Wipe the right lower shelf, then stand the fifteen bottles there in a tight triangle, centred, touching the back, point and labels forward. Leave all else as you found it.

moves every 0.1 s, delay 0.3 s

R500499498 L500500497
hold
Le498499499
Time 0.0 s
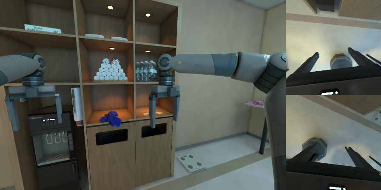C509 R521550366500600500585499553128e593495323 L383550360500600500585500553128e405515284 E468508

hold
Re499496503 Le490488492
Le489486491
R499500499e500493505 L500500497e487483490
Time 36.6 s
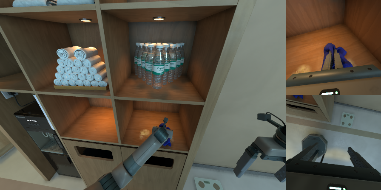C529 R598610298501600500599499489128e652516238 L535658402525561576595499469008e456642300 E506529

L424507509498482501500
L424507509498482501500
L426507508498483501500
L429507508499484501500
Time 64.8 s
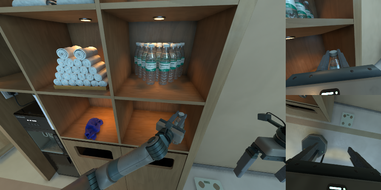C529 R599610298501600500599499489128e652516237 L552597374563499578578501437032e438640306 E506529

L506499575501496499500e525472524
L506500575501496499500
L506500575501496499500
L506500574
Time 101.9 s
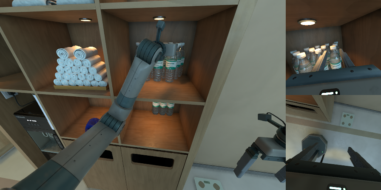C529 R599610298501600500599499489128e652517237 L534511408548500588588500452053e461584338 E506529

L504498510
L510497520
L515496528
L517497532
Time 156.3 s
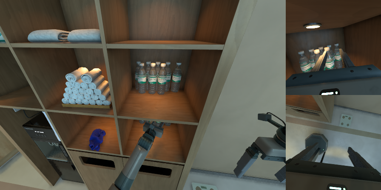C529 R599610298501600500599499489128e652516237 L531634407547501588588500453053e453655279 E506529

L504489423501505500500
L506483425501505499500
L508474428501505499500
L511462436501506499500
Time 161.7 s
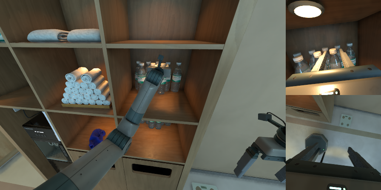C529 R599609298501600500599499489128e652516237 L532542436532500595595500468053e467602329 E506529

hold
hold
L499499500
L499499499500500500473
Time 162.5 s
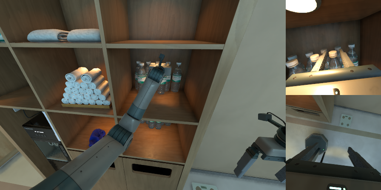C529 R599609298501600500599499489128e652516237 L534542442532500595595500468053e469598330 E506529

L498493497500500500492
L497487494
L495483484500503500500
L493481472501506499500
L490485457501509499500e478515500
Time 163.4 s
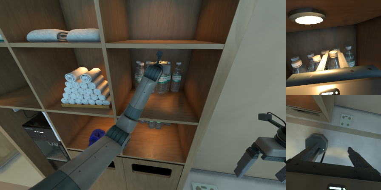C529 R598609297501600500599499489128e652516236 L532538433538501593593500462032e466599330 E506529

L494496467501507500500
L496496480
hold
L498498495
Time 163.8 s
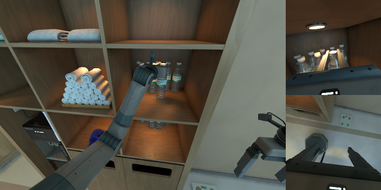C529 R599609298501600500599499489128e652516237 L529537417549501587587500451032e457606330 E506529

L498498497500501499500
hold
L498497498
L498497498501500500500
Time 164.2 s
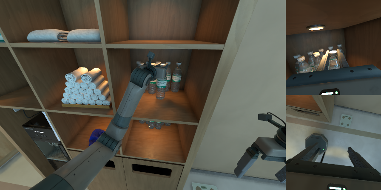C529 R599610298501600500599499489128e652516237 L528537414551500586586500449032e455607329 E506529

hold
Le491496504
Le476488510
Le461480516
Le453473518
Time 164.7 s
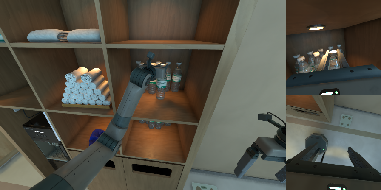C529 R599609297501600500599499489128e652516237 L528537414552500586586500448032e455607329 E506529

Le451469518
L498497498e453464517
Le455462515
Le458459513
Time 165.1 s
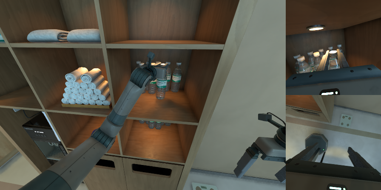C529 R599610298501600500599499489128e652516237 L528537414551500586586500449032e442600335 E506529

L498498499e461457511
Le463456509
Le468452508
Le470451506
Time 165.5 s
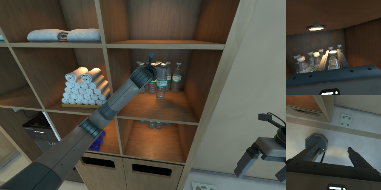C529 R599609297501600500599499489128e652516237 L528537414551500586586500449032e431591338 E506529

Le472450504
Le476451502
L498498495500501500500e481453501
L497497488500502500500e484469499
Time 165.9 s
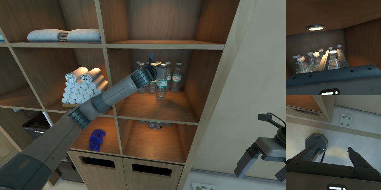C529 R599610297501600500599499489128e653516236 L528537414551500586586500449032e418573341 E506529

L497497476500504500500e483484497
Re499498504 L498495459500508500500e481493496
L497495443500511500500e477498494
L498495431500513500500e474498493
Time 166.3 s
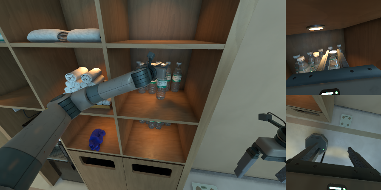C529 R599609297501600500599499489128e652516236 L528537412552500585585500448032e412561341 E506529

L497493425501514499500e475498492
L498493422501514499500e475495492
L498494421501515500500
L498495420501515500500
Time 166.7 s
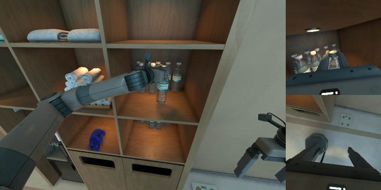C529 R599609297501600500599499489128e653517236 L528536398560501580580500440032e406560340 E506529

L498498421500515500500
L498507424500515500500e485505493
Re499499503 L498520431500513499500e487517494
L498538447501511499500
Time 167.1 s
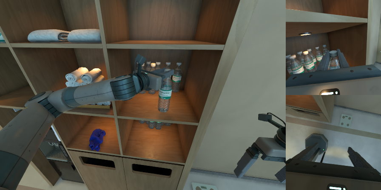C529 R599610298501600500599499489128e653517237 L528535374572500570570500428032e399559338 E506529

L499554464501508499500
L499565483e493563487
L500571494
L499573500
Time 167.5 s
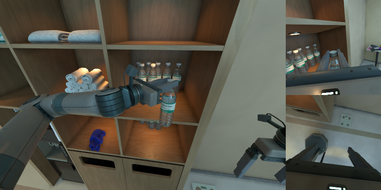C529 R599610298501600500599499489128e653517237 L527541352581500559559500419032e394563336 E506529

L499573501e492566475
L499573501500500500500e491562472
L499574500e491559469
L499574500e492557467
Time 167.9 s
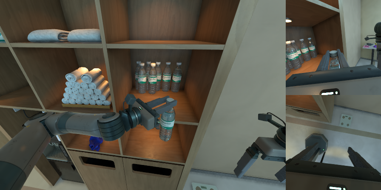C529 R599610298501600500599499489128e653517237 L527562349583500555555500417032e392584331 E506529

L499574499e493555464
L498574499
L499573501500499500500
L502571509500497500500e506549463
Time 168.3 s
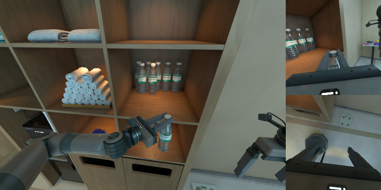C529 R599610298501600500599499489128e653517237 L528586350583500555555500417032e389603322 E506529

L507565521500494500500e516544471
L512555537500491500500
L516543551500489500500
L519530562501487500500
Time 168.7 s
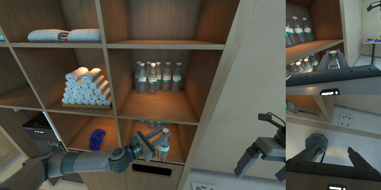C529 R599609298501600500599499489128e653517237 L528610351583500556556500417032e388621309 E506529

L520519568501486500500e552517508
L520511570501485500500e556510514
L521506571501484500500e559505516
L521503572501484499500e562503516
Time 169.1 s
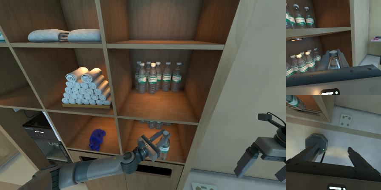C529 R599610298501600500599499489128e653517237 L533626365577500564564500423032e398632304 E506529

L521501572501484499500e566500515
L521501572501484499500e569497514
L520501571501485499500e572493513
L519501571501486499500e572488513
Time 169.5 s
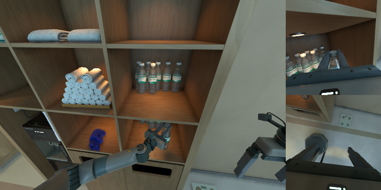C529 R599610298501600500599499489128e653517237 L540631388565499576576501435032e416635308 E506529

L516502569500488499500e570482514
L512503565500491500500e563476515
L508502559500494500500e556472516
L504501550e546471515
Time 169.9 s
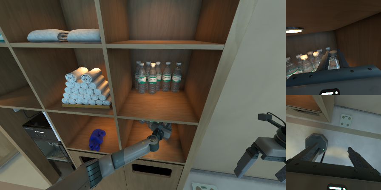C529 R599610298501600500599499489128e652517237 L547633411552498585585501448032e437634312 E506529

L501500540e537472514
L500499529
L499499519
L499500509
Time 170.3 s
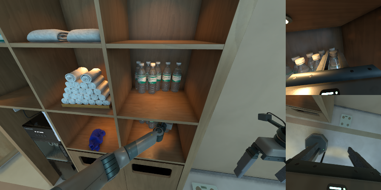C529 R598609297501600500599499489128e652516237 L551635432545498589589501455032e457625317 E506529

L498500502
hold
hold
hold
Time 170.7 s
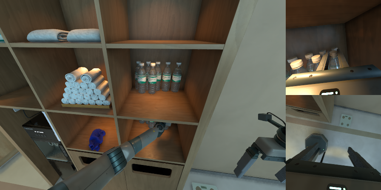C529 R598609297501600500599499489128e652516237 L551637439545498589589501455032e462621318 E506529

hold
L499498498501500500514
hold
L498499497
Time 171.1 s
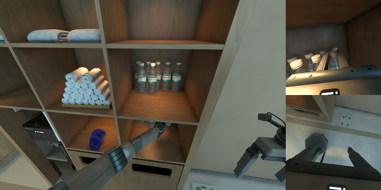C529 R599609298501600500599499489128e652517237 L551637439545498589589501455032e462621319 E506529

hold
hold
L496498493499500499500
L492497485499500500507
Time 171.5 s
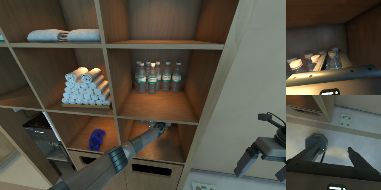C529 R599609298501600500599499489128e652517237 L551637439545497589589502455046e462620319 E506529

L487497472498500500500
L481495457498500500500e456530485
L481494443498501500500e448531483
L485493433499503500500e448528481
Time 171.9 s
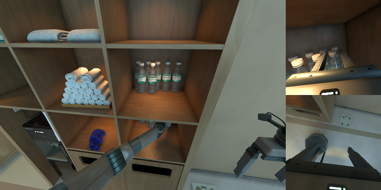C529 R598610298501600500599499489128e652516237 L550637437545498589589501455053e460622318 E506529

L490493427499504500500e454526479
L494492425500504500500e460523478
L495491425500504499500e465522477
L495491425501504499500e469520476
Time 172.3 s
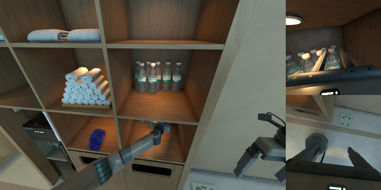C529 R599609298501600500599499489128e652517237 L545636420546500589589500454053e445632313 E506529

L495491425501504499500
L494491425501504500500
L494490425501504500500e478517474
L495488426500504499500e481516475
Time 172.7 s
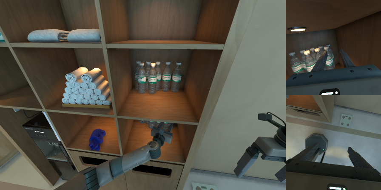C529 R599609298501600500599499489128e652517237 L543634397550501587587500450053e432639306 E506529

L495483428500505499500e484513478
L497476430500505499500e488510482
L498463438501505499500e493504493
L500451447501505499500e500497505
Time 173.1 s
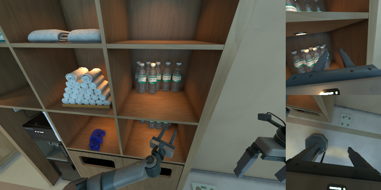C529 R599609298501600500599499489128e653517237 L542631373554501584584500446053e425645298 E506529

L502440462501505499500e507489519
L504432476501505500500e514481530
L503427488501505500500e518474538
L501425495e521469542
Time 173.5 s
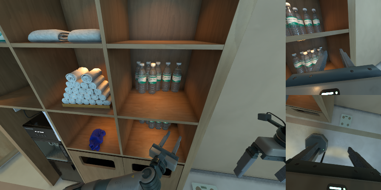C529 R599609298501600500599499489128e653517238 L541620354558501581581500442053e422647294 E506529

L497425499e523465543
L492425501500500499500e525463542
L485427504500497500500e525461540
L479428507500494500500e525460538
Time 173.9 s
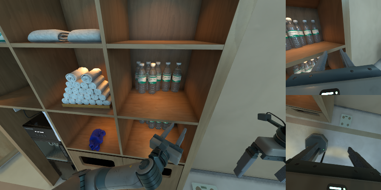C529 R599610298501600500599499489128e652517238 L542598350562501578578500438053e426641304 E506529

L473432514500492500500e521458536
L470436522500490500500e516458534
L468443533500489500500e508459530
L468449544501488500500e500461526
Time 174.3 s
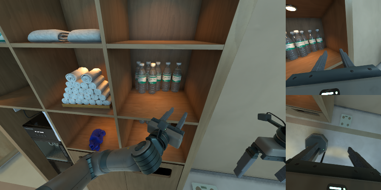C529 R599610298501600500599499489128e652517237 L538575352559501580580500441053e434629317 E506529

L470458553500488499500e492466522
L472466560500489499500
L475474565500490499500
L477479568501490500500
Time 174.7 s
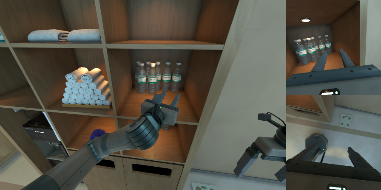C529 R599610298501600500599499489128e652517237 L529557363550501587587500450053e438615327 E506529

L478484569501491500500e487482509
L480487570501491500500e489483508
L480490571500492500500e491483508
L480490571500492500500e496484507
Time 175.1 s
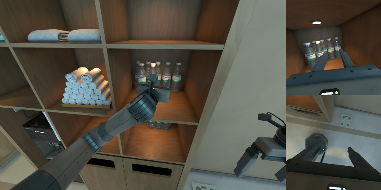C529 R599610298501600500599499489128e653517237 L522549384540501592592500460053e434607332 E506529

L481491567500492500500e499483507
L484492561501493500500e502483507
L487493549501494500500e504485506
L490495537501495500500e504489505
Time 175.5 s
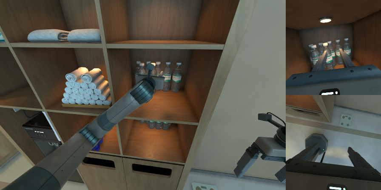C529 R599609298501600500599499489128e653517237 L515545410530501595595500470053e431599335 E506529

L493496524
L495497515
L496497508500499500500
L497498503
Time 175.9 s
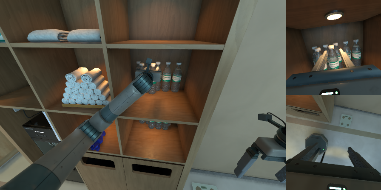C529 R599609298501600500599499489128e653517237 L512543423525500597597500475053e432596337 E506529

hold
hold
Le505504498
Le515513495
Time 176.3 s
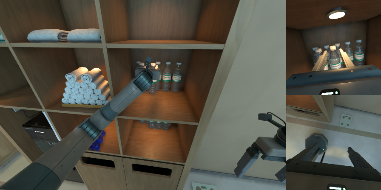C529 R599609298501600500599499489128e653517237 L512543426523500597597500477053e432594338 E506529

Le525523491
Le534528488
Le539529485
Le543528483
Le542525483
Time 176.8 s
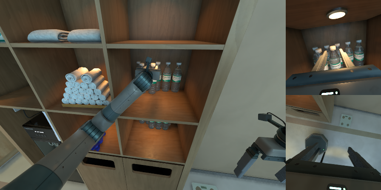C529 R599609298501600500599499489128e653517237 L512543426524501597597500476053e438600335 E506529

hold
hold
hold
hold
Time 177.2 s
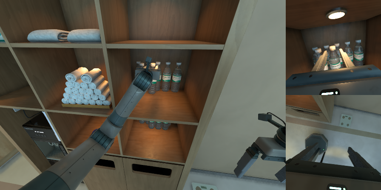C529 R599609298501600500599499489128e652517237 L512543426524501597597500476053e450608330 E506529

hold
hold
hold
L500498504
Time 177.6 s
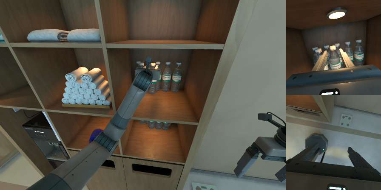C529 R599609298501600500599499489128e652516237 L511543426523500597597500477053e451608330 E506529

L501498511500500499500
L503497523
L505497532
L506496535
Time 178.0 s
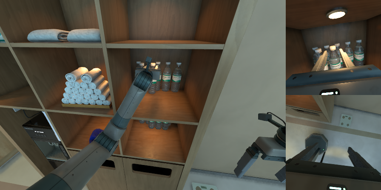C529 R599609298501600500599499489128e652517237 L512543427523500597597500477053e451608330 E506529

L506496533
L505498526
L503498519
L502499512
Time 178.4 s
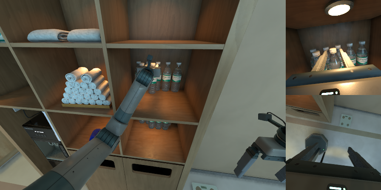C529 R599609298501600500599499489128e652517237 L514542437523500597597500477053e453604332 E506529

L500498508
hold
hold
hold
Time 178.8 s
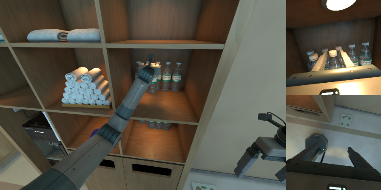C529 R599609298501600500599499489128e652517237 L515542444523500597597500477053e455599333 E506529

L499499499501500500473
hold
hold
hold
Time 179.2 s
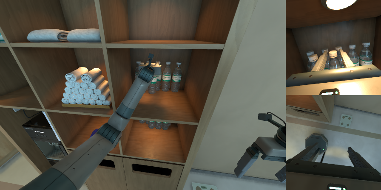C529 R599609298501600500599499489128e652517237 L516542445523500597597500477050e456599334 E506529

L499498498
L498493497500500500491
L498487493500501500500
L498484482500503500500
L498482469501507500500
